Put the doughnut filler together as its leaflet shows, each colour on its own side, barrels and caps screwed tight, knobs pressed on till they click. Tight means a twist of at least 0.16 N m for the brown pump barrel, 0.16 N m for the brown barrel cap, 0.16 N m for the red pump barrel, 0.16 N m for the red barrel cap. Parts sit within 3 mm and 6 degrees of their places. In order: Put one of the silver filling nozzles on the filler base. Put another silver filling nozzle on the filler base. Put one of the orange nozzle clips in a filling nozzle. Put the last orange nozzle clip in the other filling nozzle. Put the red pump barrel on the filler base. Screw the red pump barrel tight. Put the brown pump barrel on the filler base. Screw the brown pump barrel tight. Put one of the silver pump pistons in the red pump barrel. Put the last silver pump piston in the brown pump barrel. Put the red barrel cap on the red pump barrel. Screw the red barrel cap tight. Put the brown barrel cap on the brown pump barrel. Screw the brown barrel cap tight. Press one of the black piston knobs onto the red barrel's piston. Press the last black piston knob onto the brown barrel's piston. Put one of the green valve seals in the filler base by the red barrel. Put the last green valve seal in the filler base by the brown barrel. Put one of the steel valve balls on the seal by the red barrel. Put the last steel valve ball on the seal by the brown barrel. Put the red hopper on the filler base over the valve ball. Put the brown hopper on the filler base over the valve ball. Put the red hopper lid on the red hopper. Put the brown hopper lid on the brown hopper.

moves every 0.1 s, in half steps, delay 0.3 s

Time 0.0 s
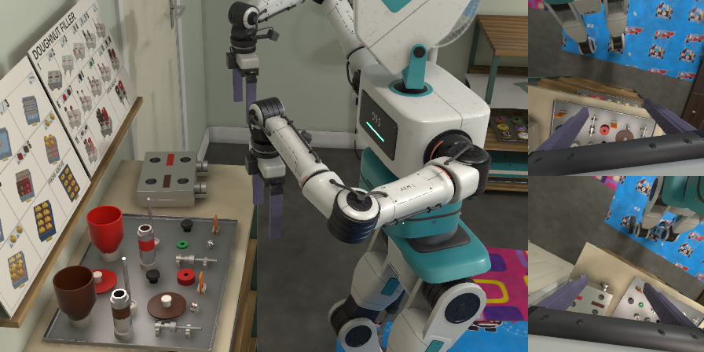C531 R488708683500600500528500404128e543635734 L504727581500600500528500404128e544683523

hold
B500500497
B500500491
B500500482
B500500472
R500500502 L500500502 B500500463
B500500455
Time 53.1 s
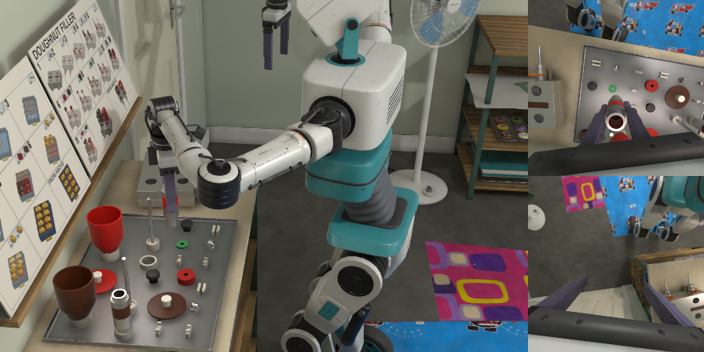C531 R511708773500600500463500407128e585635781 L443745624501600499523499403037e479687556

L496498612502506500500
L496498612502508500500e465496595
L496498612502508502500e473494598
L496498612502506502500e478494604
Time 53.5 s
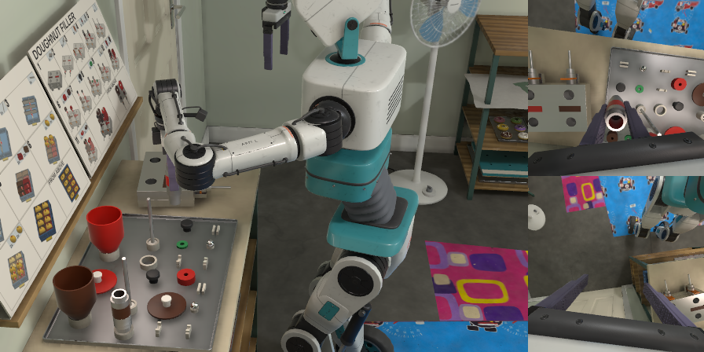C531 R511708773500600500463500407128e585635781 L442745652501600499518499402037e463689582

Re500506500 L496500612502506500500e488496607
L498500612500508500500e498498608
Re500494502 L500502612502508502500e506492609
L502508611502506502500e514498606
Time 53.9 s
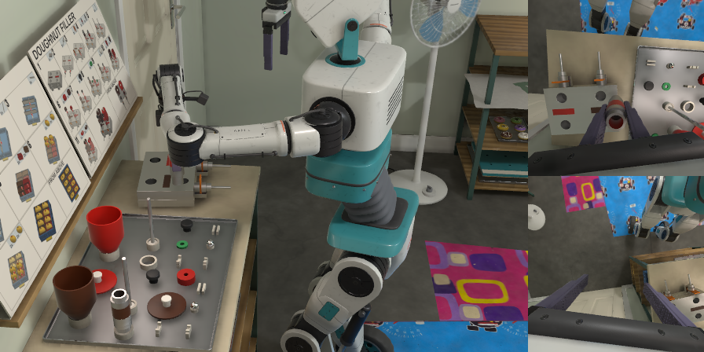C531 R511708773500600500463500407128e585636781 L441745677501600499512499401037e458688606

L502506609502506502500e522494607
L505506599502506502500
L503506575502506502500
L502502548
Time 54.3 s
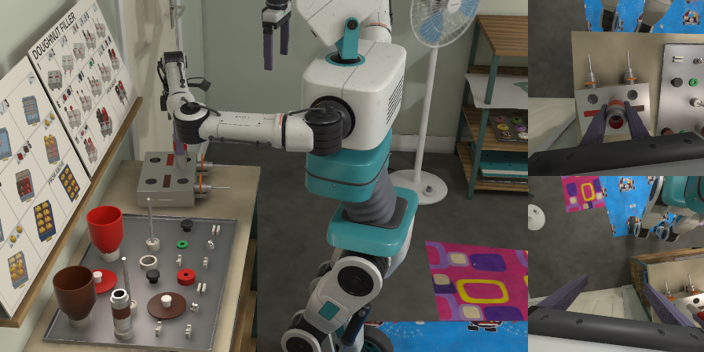C531 R511708773500600500463500407128e585635781 L441746699501600499508499400037e459687625

L498500522
hold
hold
hold
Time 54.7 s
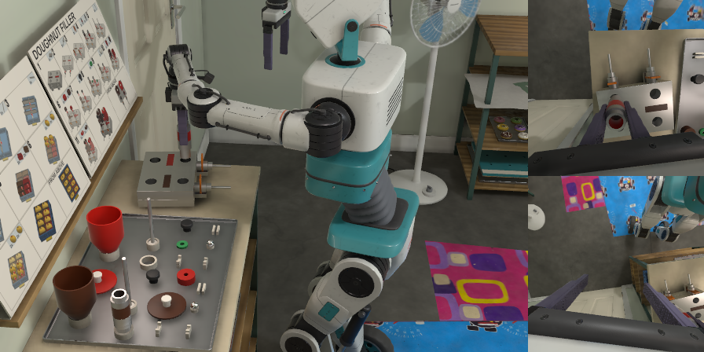C531 R511708773500600500463500407128e585636781 L442747714500600499505499400037e465686643

hold
L502504500
L502508500
L500510500
L500508500
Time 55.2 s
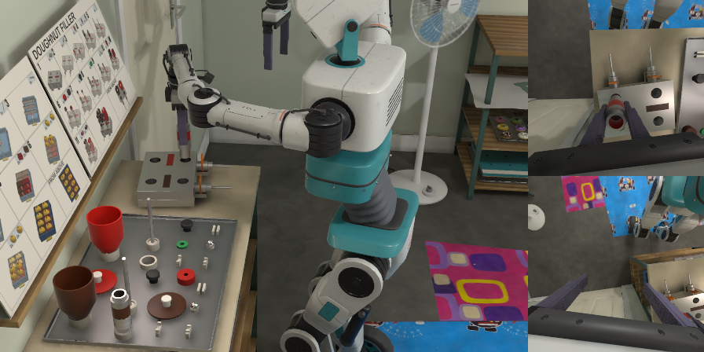C531 R511708773500600500463500407128e585636781 L441747714500600500505500400037e466686643

L500508500
L500508500
L500510500
L500510500
